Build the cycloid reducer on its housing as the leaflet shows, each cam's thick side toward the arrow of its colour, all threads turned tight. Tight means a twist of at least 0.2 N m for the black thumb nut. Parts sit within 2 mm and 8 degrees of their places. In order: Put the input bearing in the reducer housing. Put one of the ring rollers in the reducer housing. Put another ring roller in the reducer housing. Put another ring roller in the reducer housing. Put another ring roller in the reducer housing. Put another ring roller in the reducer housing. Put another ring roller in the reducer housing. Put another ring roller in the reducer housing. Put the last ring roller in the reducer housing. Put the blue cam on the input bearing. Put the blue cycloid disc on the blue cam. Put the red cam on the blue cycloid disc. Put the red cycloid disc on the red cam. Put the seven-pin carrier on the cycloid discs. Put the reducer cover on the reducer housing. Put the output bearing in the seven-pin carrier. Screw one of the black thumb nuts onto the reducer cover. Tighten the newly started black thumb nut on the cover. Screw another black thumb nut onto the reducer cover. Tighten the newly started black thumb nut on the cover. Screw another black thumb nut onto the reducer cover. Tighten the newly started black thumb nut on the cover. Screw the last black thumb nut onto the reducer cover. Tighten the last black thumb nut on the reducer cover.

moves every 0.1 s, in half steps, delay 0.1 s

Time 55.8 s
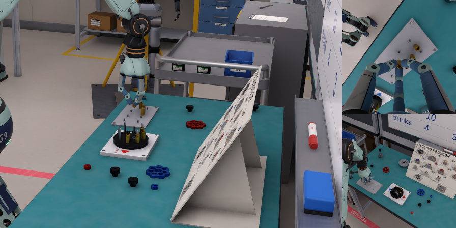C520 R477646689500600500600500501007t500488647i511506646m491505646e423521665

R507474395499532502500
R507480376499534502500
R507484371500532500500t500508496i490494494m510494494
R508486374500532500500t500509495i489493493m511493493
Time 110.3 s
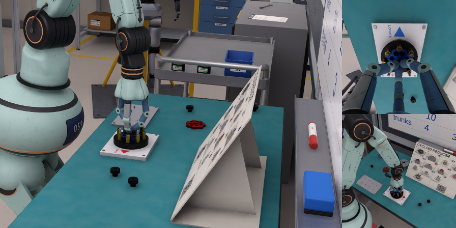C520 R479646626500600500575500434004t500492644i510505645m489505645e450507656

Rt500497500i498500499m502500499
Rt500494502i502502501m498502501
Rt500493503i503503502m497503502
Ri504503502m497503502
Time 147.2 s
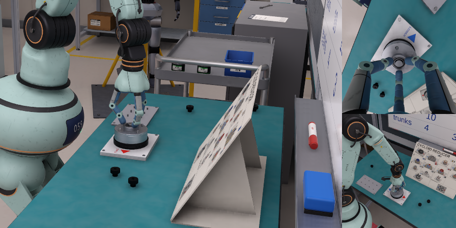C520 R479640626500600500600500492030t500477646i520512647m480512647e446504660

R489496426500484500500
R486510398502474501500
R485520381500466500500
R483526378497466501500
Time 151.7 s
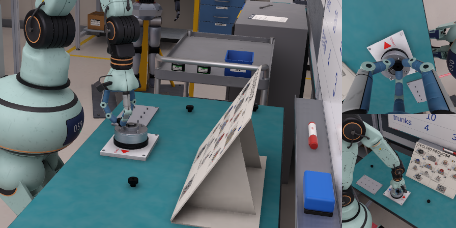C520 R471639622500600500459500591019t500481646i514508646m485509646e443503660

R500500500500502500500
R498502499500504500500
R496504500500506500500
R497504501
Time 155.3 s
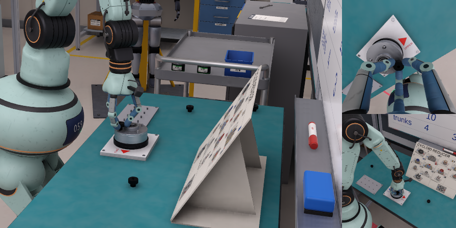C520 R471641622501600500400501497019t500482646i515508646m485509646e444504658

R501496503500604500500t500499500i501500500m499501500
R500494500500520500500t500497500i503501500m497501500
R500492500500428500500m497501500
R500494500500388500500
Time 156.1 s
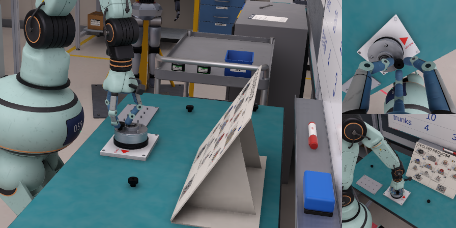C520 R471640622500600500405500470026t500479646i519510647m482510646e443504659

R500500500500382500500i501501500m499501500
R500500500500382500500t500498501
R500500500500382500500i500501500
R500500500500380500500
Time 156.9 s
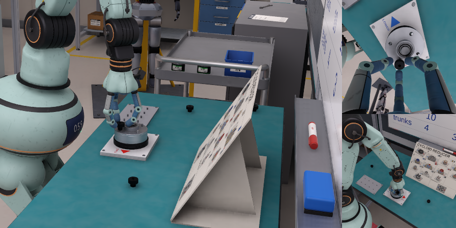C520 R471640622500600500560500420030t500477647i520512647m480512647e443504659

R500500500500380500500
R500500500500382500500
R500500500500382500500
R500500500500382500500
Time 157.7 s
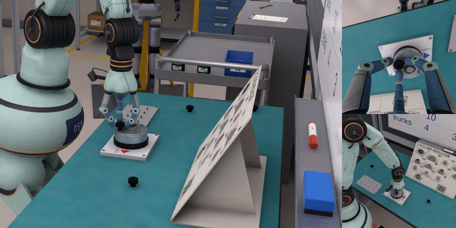C520 R471640622499600500573500568030t500477647i520512647m480512647e443504659

R500502500500382500500
R500504500500382500500
R500506500500390500500t500505500i496497500m505497500
R500506500500432500500
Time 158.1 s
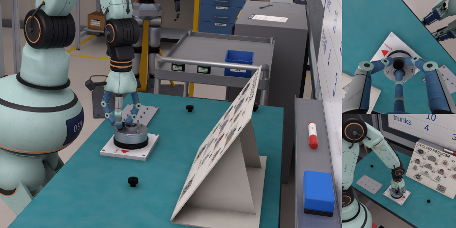C520 R471640622500600500491500600030t500477647i520512647m480511647e444504658

R500504500t500505500i495497500m505498500
Rt500500499i495498500m505497500
Rt500502499i499500499m501499499
R498504499500500500500t500507497i493496496m508496496
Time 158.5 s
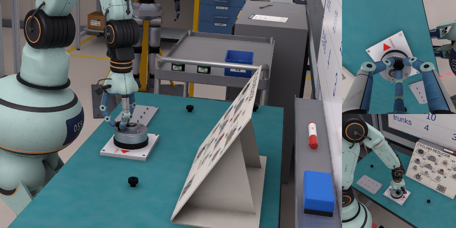C520 R471641622500600500462500592022t500480647i516509647m484509647e444504658

R498504499t500513495i487493492m514493492
Rt500516493i483490490m518490490
R499500502500510500500
R500500500500550500500
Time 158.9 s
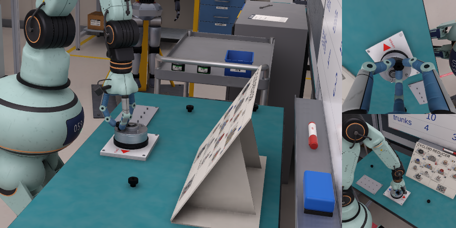C520 R471641622500600500462500593018t500482646i515508646m485509646e444504658

R500502500500594500500t500514493
R500500500500616500500
R500500500500618500500
R500500500500618500500
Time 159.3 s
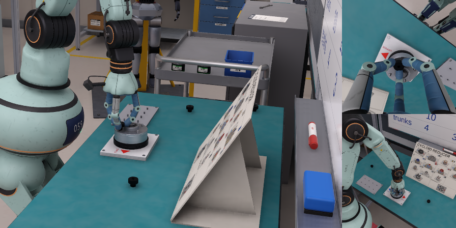C520 R471641622500600500540500591018t500482646i515508646m486509646e444504658

R500500500500620500500
R499500502502620501500m516488491
R499500502502618501500
R500500500500620500500
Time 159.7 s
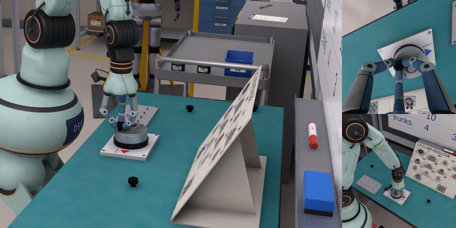C520 R471641622500600500594500535018t500482646i515508646m485509646e444504658

R499500502500618500500
R499500502500618500500
R499500502501618498500m517488489
R499500502501618498500
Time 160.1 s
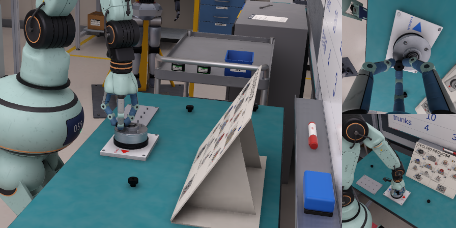C520 R471641622500600500586500449018t500483646i515508646m485509647e444504658

R499500502500618500500
R499500502500618500500
R499500502500618500500
R499500502500620500500
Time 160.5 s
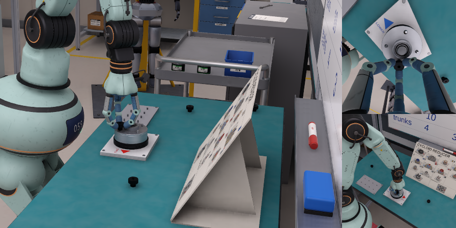C520 R471641622500600500514500401018t500483646i515508646m485509646e444504658

R499500502500618500500
R499500502501618498500
R502500501501620498500t500513494i481491490m515487490
R500500500500618500500
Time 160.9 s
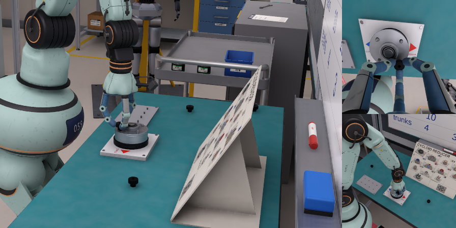C520 R471641622500600500431500427018t500483646i516508646m486509646e444504658

R500500500500618500500
R500500500500620500500
R500500500500622500500t500510496i485493493m511490493
R500500500499620502500t500504499i495498498m504497498
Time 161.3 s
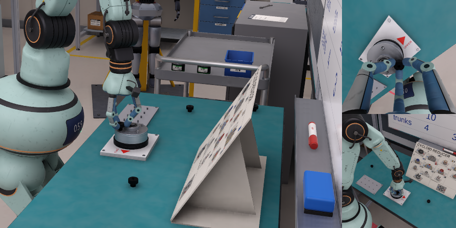C520 R471641622501600500400501509018t500482646i516508646m486509646e444504658

R500498500499602502500t500499500i501501500m499501500
R500494500500518500500t500497499i503502500m498502500
R500492500500430500500t500497499i504502500m497502500
R500494500500390500500
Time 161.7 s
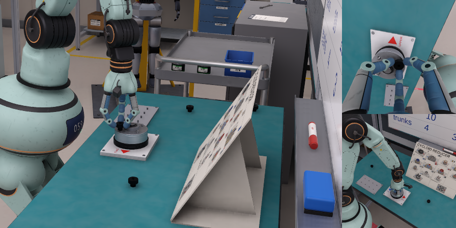C520 R471640622500600500411500545024t500479646i518510646m484510646e444504658

R500498500500382500500
R500500500500384500500i501501500m498501500
R500500500500382500500t500499501i500501500
R500500500500382500500m498500500
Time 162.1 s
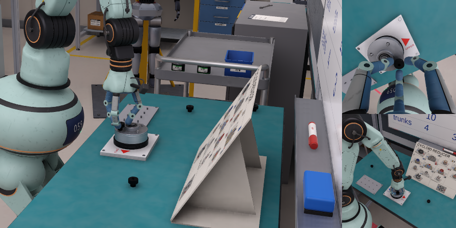C520 R471640622500600500408500460028t500478646i520511646m481512646e443504659

R500500500500380500500
R500500500500382500500
R500500500500382500500
R500500500500380500500
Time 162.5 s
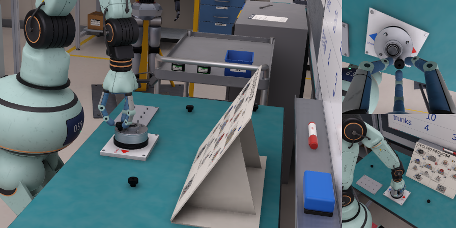C520 R471640622501600500475500403030t500477647i520511646m480511646e443504659

R500500500500382500500
R501500498500382500500
R501500498499382502500
R500500500499380502500
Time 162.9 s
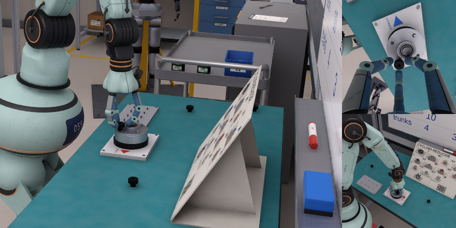C520 R471640622500600500560500420030t500477647i520511646m480511646e443504659

R499500502500382500500
R500500500500382500500
R500500500500382500500
R500500500500380500500
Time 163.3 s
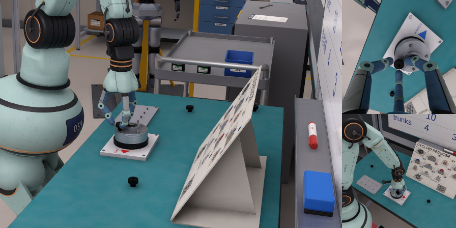C520 R471640622500600500600500497030t500477647i520511646m480511646e443504659

R500500500500380500500
R500500500500382500500
R500500500500382500500
R500500500500382500500
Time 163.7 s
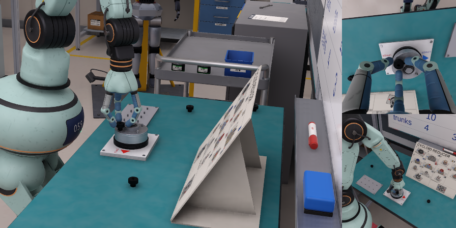C520 R471640622500600500555500583030t500477647i520511646m480511646e443504659

R500502500500382500500
R500504500500382500500
R500506500498390499500t500505500i496498500m504498500
R500506500498430499500
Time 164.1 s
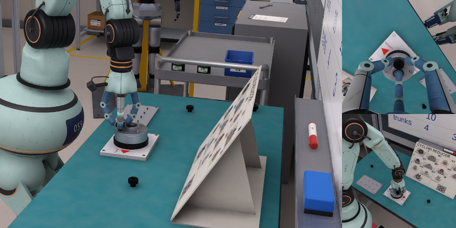C520 R471640622500600500482499598030t500477647i520511646m480511646e444504658

Rt500506500i496498500m504498500
R500502500500496500500t500501500i496498500m504498500
Ri499500500m504498500
Rt500505498i496497498m504498498
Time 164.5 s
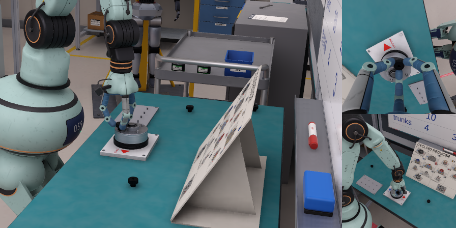C520 R471641622500600500461500592022t500481647i517510647m484509647e444504658

Rt500511495i489494494m510495495
R498502499500510500500t500516493i483490490m515491491
R499502502500550500500t500516493i482490490m516490491
R499500502500594500500t500515493
R500500500502616501500
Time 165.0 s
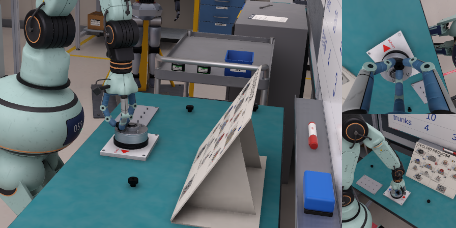C520 R471641622500600500476500597018t500483647i515509646m486509646e444504658

R500500500502620501500i484491491
R499500502500620500500
R499500502500618500500
R499500502500618500500
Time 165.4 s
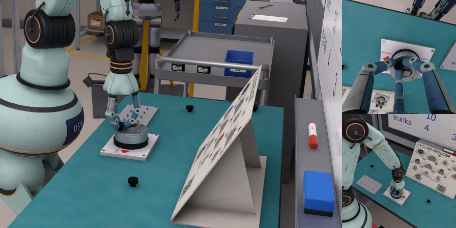C520 R471641622500600500561500579018t500483647i515509646m485509646e444504658

R500500500500618500500
R500500500502620501500
R500500500502618501500
R499500502500620500500
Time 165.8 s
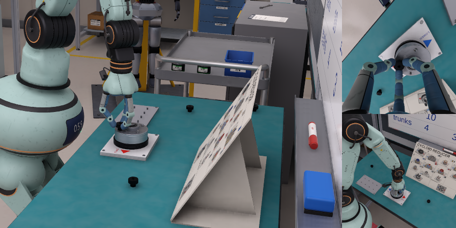C520 R471641622500600500600500503018t500483647i515508646m485509646e444504658

R499500502498618499500
R500500500500618500500
R500500500501618498500i484490491m516489490
R500500500501620498500
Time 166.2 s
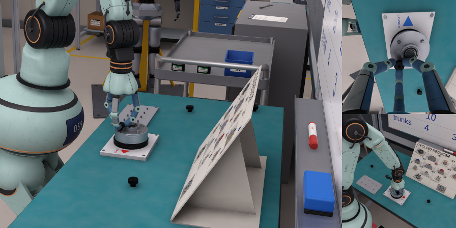C520 R471641622500600500565500424018t500483647i515509646m485509646e444504658

R500500500500620500500
R500500500500620500500
R500500500500618500500
R500500500500618500500
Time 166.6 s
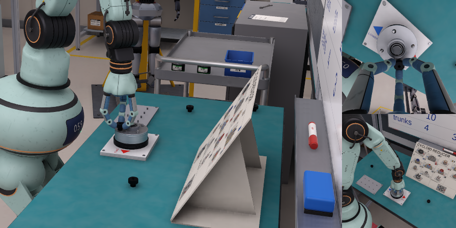C520 R471641622500600500480500402018t500483647i515509646m485509646e444504658

R503500499498618499500i480491490m513489492
R501502498500620500500i479491488m513488491
R501502498500620500500
R501500498499620502500i481490489
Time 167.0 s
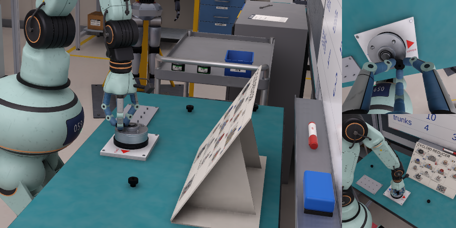C520 R471641622501600500411501454018t500483646i516509647m486509646e444504658

R500502496499620502500t500511495i485493492m509492494
R499500497500618500500t500503498i496497498m505498498
R498498499500604500500t500498500i503500500m501501499
R498494499500520500500t500497500i505501501m499502500
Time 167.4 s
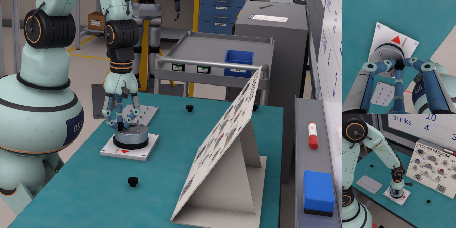C520 R471641622500600500409500541019t500483646i516510646m485508646e444504658

R498492499499430502500t500496500i505502501m498502500
R500494500499388502500
R500498500500382500500i501501500
R500500500500382500500t500499500m499501500
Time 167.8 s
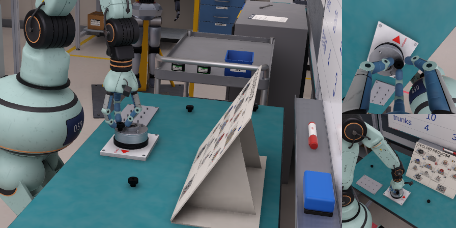C520 R471640622500600499401500514028t500478647i521511647m483510646e443504659

R500500500500382500500m498501500
R500500500500382500500i499500499m498501500
R500500500500382500500m498501500
R500500500500382500500
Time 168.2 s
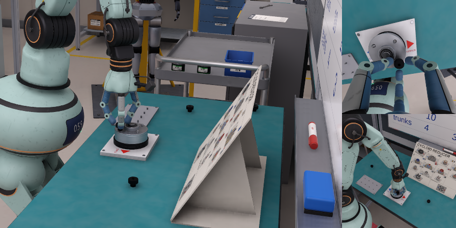C520 R471640622500600500427500431029t500477647i521511647m482511646e443504659

R500500500500380500500
R500500500500380500500
R500500500500380500500
R500500500500382500500
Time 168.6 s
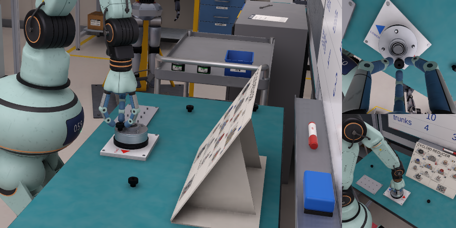C520 R471640622501600500508500400030t500477647i520511646m480512646e443504659

R500500500499382502500
R500500500499382502500
R500500500500380500500
R500500500500382500500
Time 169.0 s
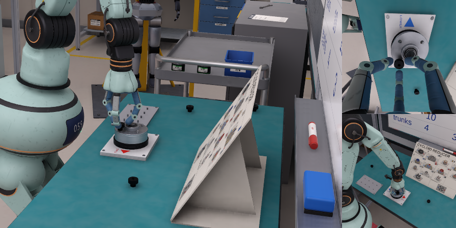C520 R471640622500600500583500445030t500477647i520511646m480512646e443504659

R500500500500382500500
R500500500500384500500
R500502500500382500500
R500502500499382502500
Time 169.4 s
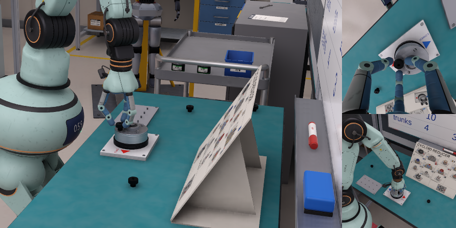C520 R471640622500600500595500530030t500477647i520511646m480512646e443504659

R500500500499382502500
R500498500500382500500
R500500500500380500500
R500504500500382500500
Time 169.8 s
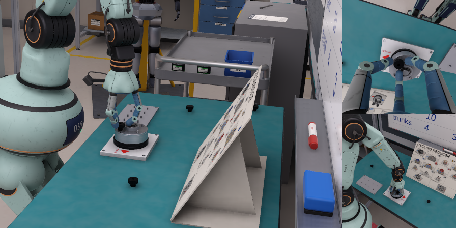C520 R471640622500600500535500594030t500477647i520511646m480512646e443504659

R500506500500390500500t500505500i496498500m503498500
R500506500500432500500
R500504500500474500500t500505500i496498500m503498500
Rt500500499i496498500m503498500
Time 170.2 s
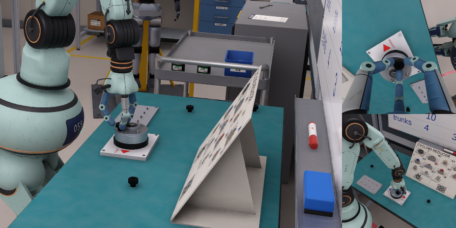C520 R471641622500600500464500593024t500480647i518510646m482511646e444504658

Ri500501500m503498500
Rt500502499i499500499m500499500
Rt500508498i493496496m506497497
R500502500500508500500t500510497i489494495m508495496
R500502500500550500500t500510496i488493494m510494494
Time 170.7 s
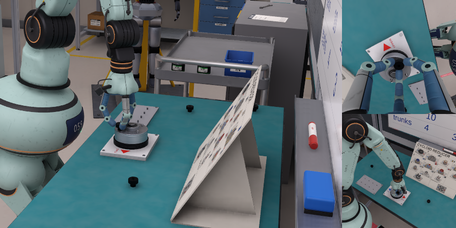C520 R471641622500600500462500592021t500481646i516509646m484510646e444504658

R499500502500596500500i488493494m510493494
R499500502500616500500t500511495i486492493m512492493
R500500500500618500500t500513494i485491492m513492493
R500500500500618500500t500514493i484490491m515491491
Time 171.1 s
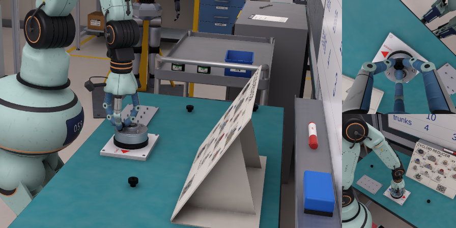C520 R471641622500600500520500598019t500482646i515509646m485509645e444504658

R500500500500618500500
R500500500500618500500
R500500500500618500500
R500500500501620498500
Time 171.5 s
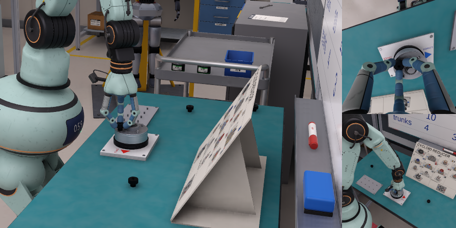C520 R471641622500600500589500546019t500483646i515509646m485509645e444504658

R500500500501618498500
R500500500500618500500
R500500500500620500500
R500500500500620500500
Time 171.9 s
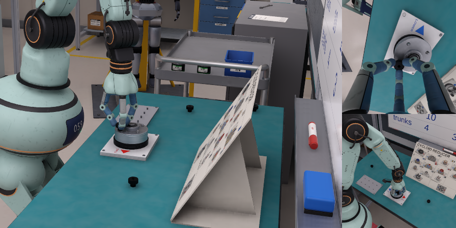C520 R471641622500600500591500460019t500483646i515508646m485509645e444504658

R500500500500620500500
R500500500500620500500
R500500500500620500500
R500500500500618500500
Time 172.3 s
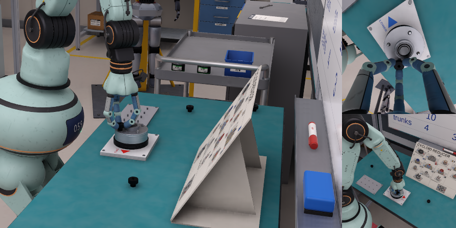C520 R471641622500600500513500401019t500483646i515508646m485509645e444504657

R500500500500618500500
R500500500500618500500
R500500500498620499500
R500500500498618499500
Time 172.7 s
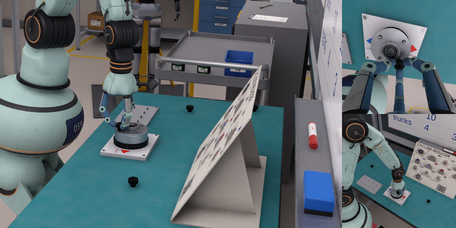C520 R471641622500600500440500420019t500483646i516509646m486510645e444504658

R500500500500618500500t500513494i482491490m513490492
R501500498500620500500
R501500498500618500500t500510496i485494493m509493495
R498498499500618500500t500503498i496497498m504498498
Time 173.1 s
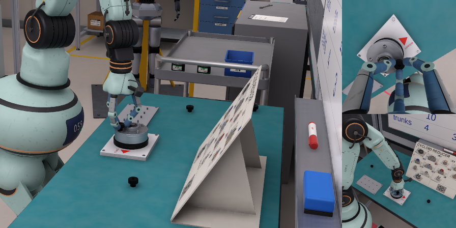C520 R471641622500600500400500498019t500483646i516509646m486509645e444504658

R498498499502602501500t500499500i503499501m501501500
R500494500502518501500t500497499i505501500m499502499
R500492500499430502500
R500494500497390501500t500499500
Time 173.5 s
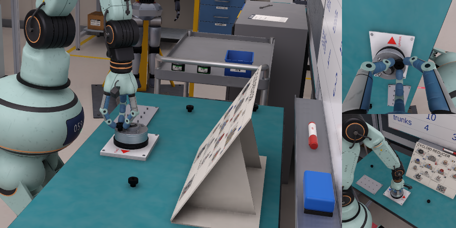C520 R471641622500600500415500553023t500480646i519509647m485510646e444504658

R500498500500384500500
R500500500502382501500t500498501i500501500m498501501
R500500500500380500500m497501502
R500500500500380500500i500501500m496501501
